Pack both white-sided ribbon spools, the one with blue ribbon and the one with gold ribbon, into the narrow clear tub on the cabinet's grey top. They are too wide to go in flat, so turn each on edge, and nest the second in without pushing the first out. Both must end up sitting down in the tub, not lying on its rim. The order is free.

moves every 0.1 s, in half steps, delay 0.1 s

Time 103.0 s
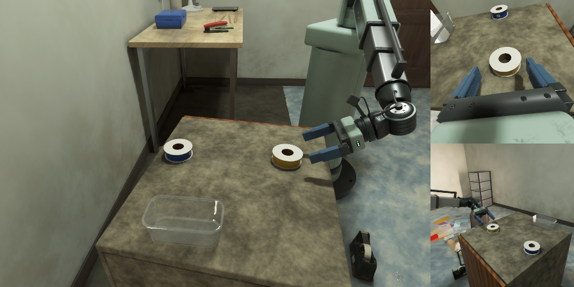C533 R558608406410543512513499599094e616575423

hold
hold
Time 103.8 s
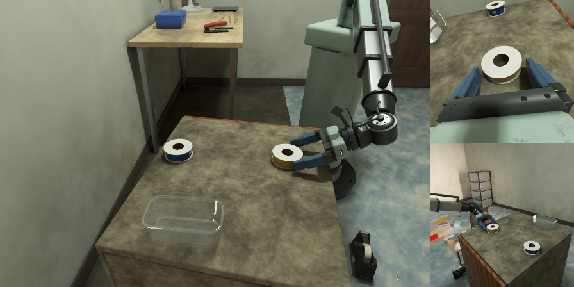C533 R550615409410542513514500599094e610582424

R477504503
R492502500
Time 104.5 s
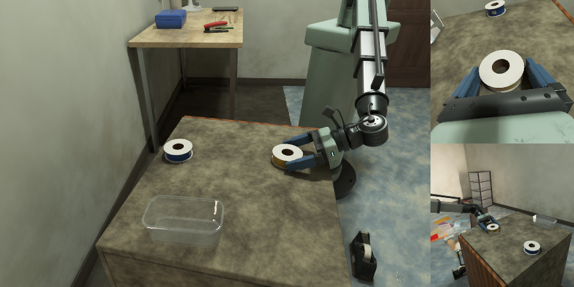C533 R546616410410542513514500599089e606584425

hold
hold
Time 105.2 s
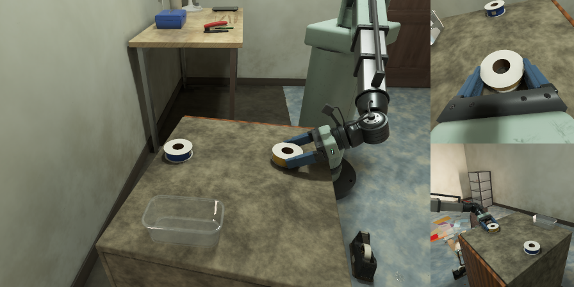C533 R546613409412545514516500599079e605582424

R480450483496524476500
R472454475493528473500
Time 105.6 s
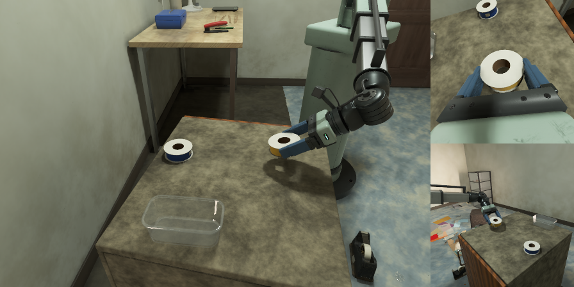C533 R541603405425561526533500595079e595565415

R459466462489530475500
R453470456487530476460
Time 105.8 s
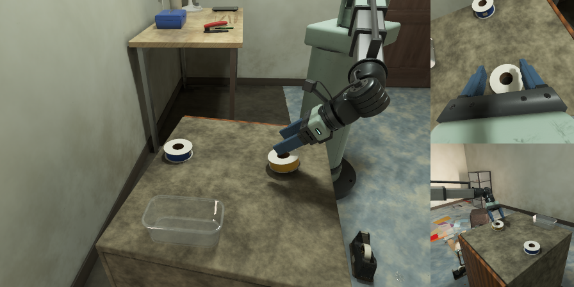C533 R537599402434569530542500591069e587557409

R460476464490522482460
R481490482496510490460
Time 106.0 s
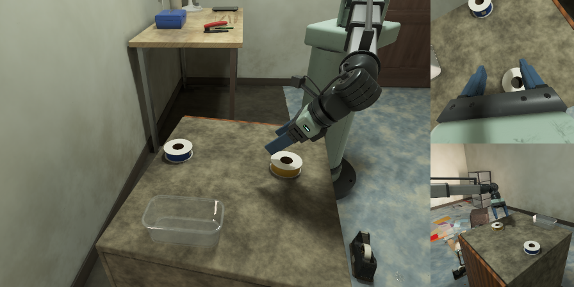C533 R532596397444576533552500586069e578551402

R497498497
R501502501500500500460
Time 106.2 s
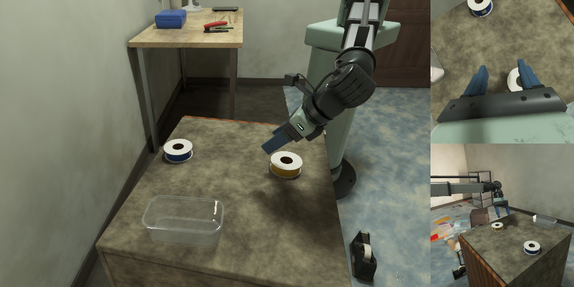C533 R531595396447578534554500584057e573548399

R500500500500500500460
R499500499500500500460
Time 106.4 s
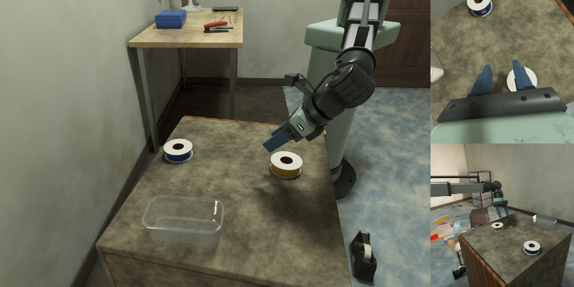C533 R531595396447578534554500584039e573548399

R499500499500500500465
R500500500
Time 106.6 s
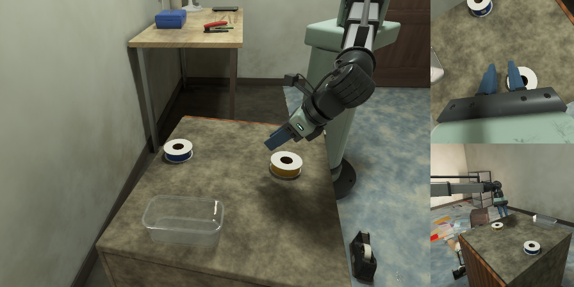C533 R531595396447578534554500584021e573548398

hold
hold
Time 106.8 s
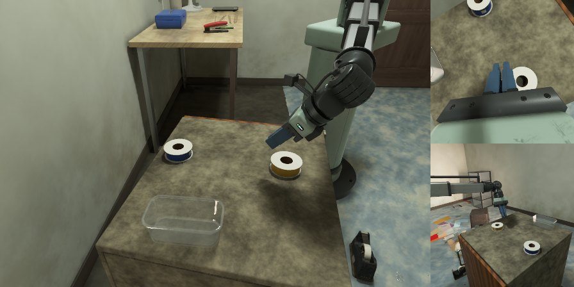C533 R531595396447578534554500584003e572548398

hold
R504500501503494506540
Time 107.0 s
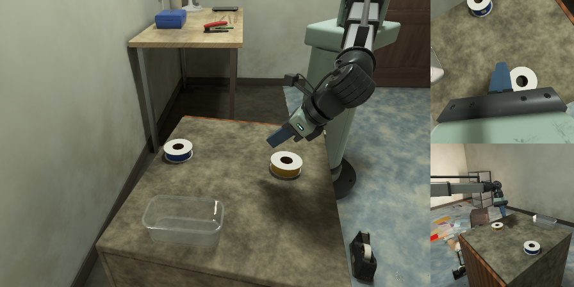C533 R531595396447578534554500584000e573548399

R510498501506488511540
R527496501510482515540
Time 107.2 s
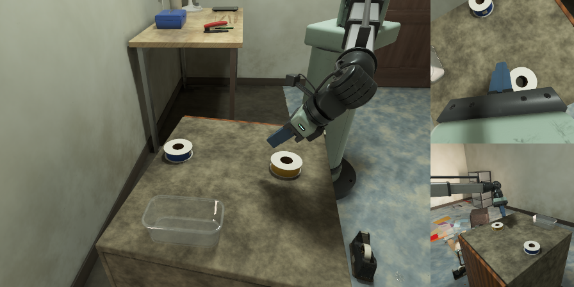C533 R532595396444576534551500586000e574548399

R541496504510480518540
R555498507510478521540
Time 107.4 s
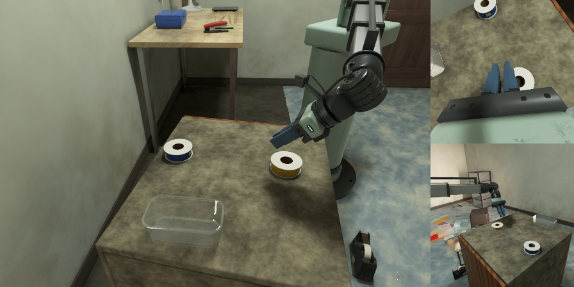C533 R535595396438571532546499589016e579550400

R562502508509478523540
R565510508509476523540
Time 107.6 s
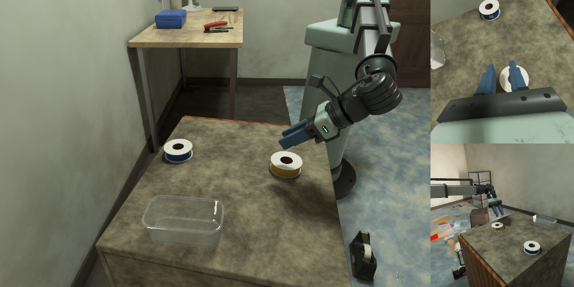C533 R541594397430565529538500592034e588553402

R561520509507478524540
R551532508506478523540
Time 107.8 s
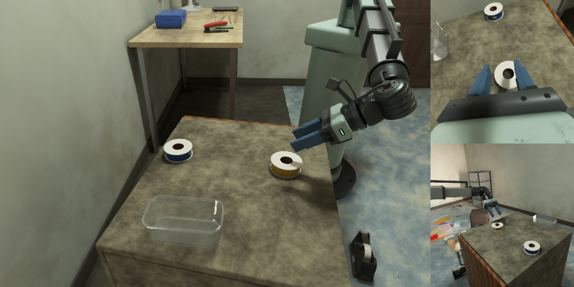C533 R548596398422558525530500595052e598557406

R538544507506478523537
R517550506504480518500
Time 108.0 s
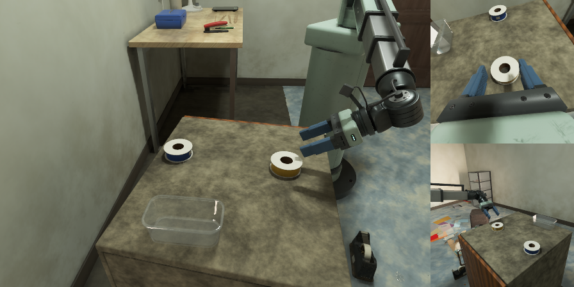C533 R553599399416551520523500597070e606563410

R503548503503484514500
R499530501501492510500
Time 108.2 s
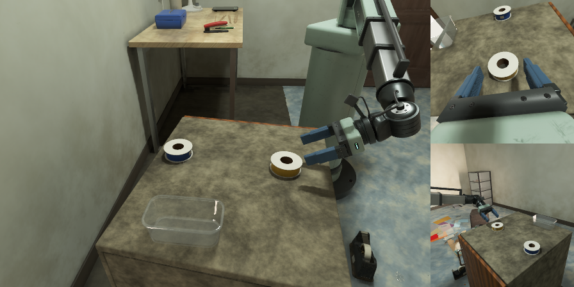C533 R554605399412545514516500599088e611571413

R500512500
R500500500500500500500
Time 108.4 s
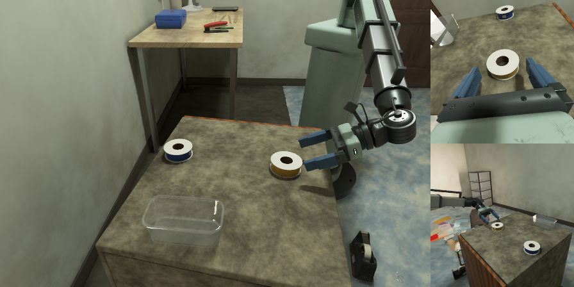C533 R554607399410542512514500599094e612576415

hold
R499502501
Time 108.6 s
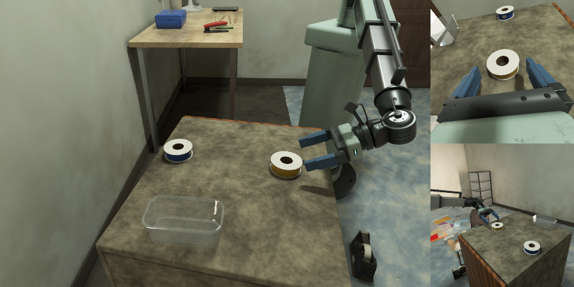C533 R554607399410542512514500599094e612576415

R490516501
R482530502
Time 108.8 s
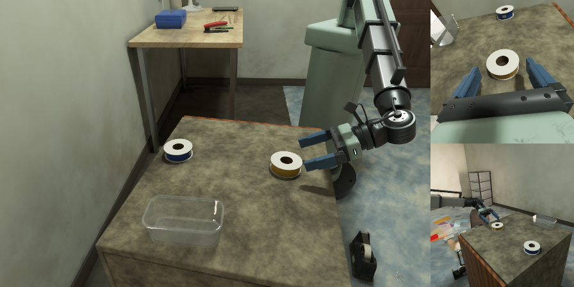C533 R554608399410542512514500599094e612576415

R472536503
R465534504
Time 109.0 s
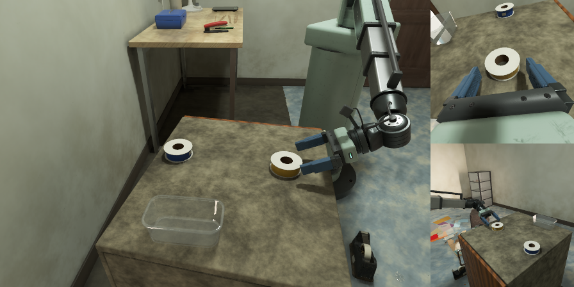C533 R551611400410542513514500599094e610579415

R462524505
R465514504
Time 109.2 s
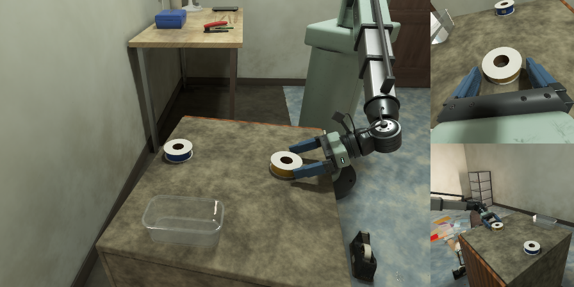C533 R547614400410542513514500599094e607582415

R477506503
R493502501
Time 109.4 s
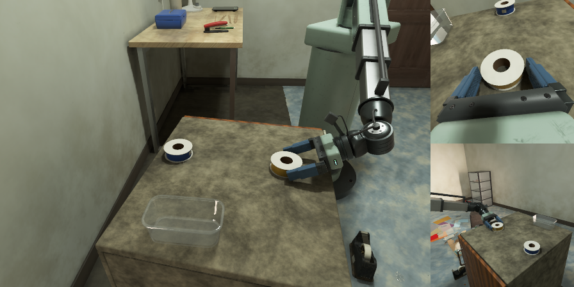C533 R544616400410542513514500599094e604583416

hold
R500500500500500500475
hold
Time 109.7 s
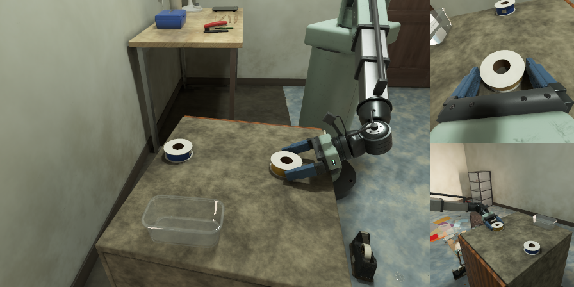C533 R543616400410542513514500599094e603584416

hold
hold
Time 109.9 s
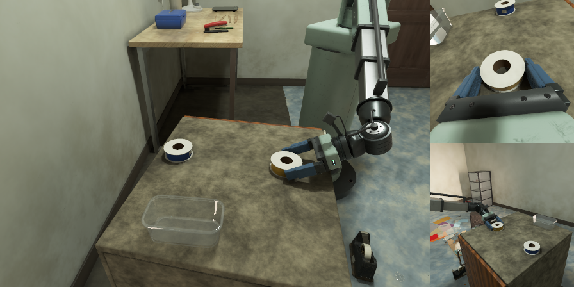C533 R543616400410542513514500599084e603584416

hold
hold
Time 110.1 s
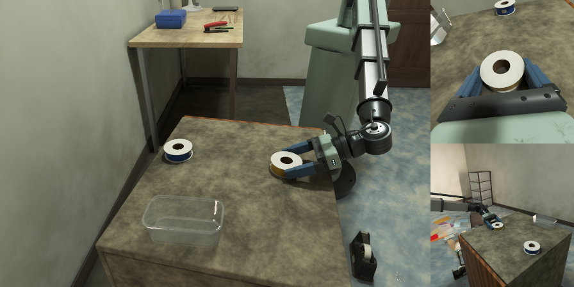C533 R543616400410542513514500599083e603584416

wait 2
R499478499499504493500
R494456494498508487500
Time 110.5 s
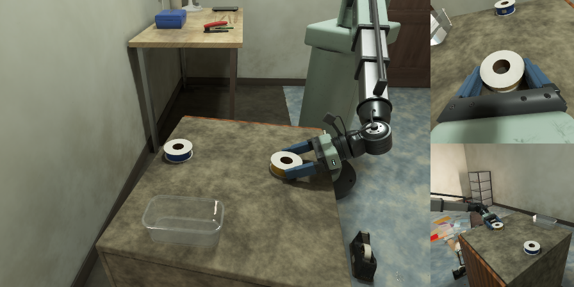C533 R543616400410543513514500599083e603584416

R487446490497516480500
R482452487494522477500
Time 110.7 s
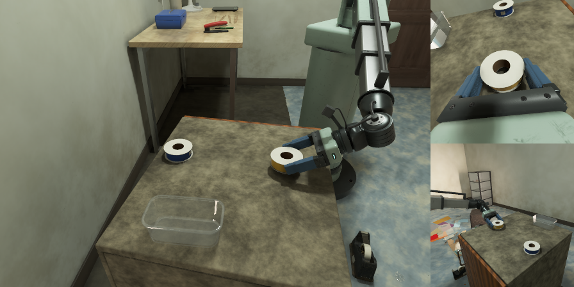C533 R543610400414548516518500598083e601578414

R476456482493526476500
R472458478491528475500
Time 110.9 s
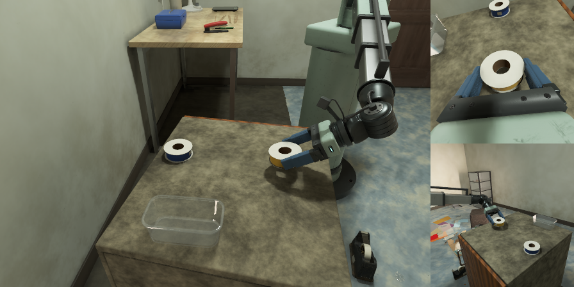C533 R541605398420556522526500596083e597570410

R469464472491526475500
R464466471490526476500
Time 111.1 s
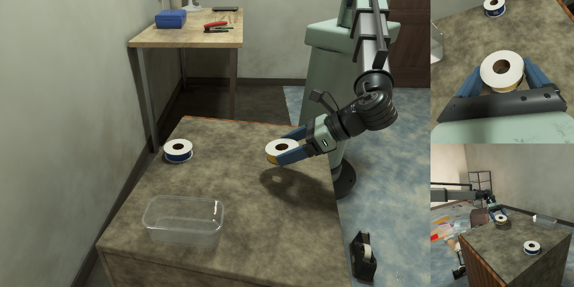C533 R538601396428564528536500593083e590562404

R460468466487528476500
R456470465487528476500
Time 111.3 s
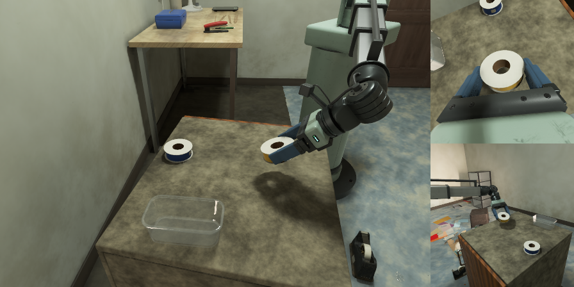C533 R534597392437571532545500589083e582555398

R453474462486526477500
R450476459484526479500
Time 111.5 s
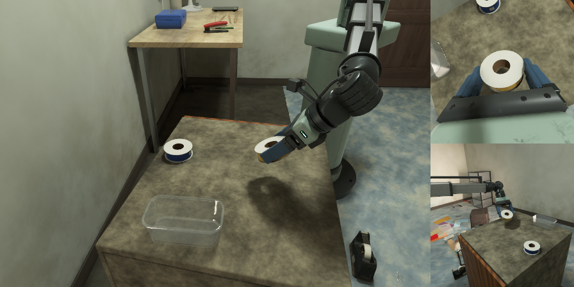C533 R529594388447578534554500584083e573549393

R450480459484526479500
R447482457484528479500
